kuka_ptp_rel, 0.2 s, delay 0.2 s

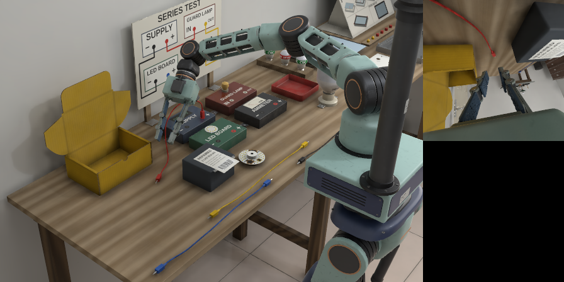R joints 32 88 63 57 -20 74 72, 605 134 114, -24 73 -64, -94 -34 -5, 30. Torso joints 438. Base. Camera -503 1221 1090, 55 -64 -54, -76 -65 0

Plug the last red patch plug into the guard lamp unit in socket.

PTP_REL {A1 -0.29, A2 1.73, A3 1.23, A4 -0.57, A5 -1.97, A6 -0.39, A7 0.39}
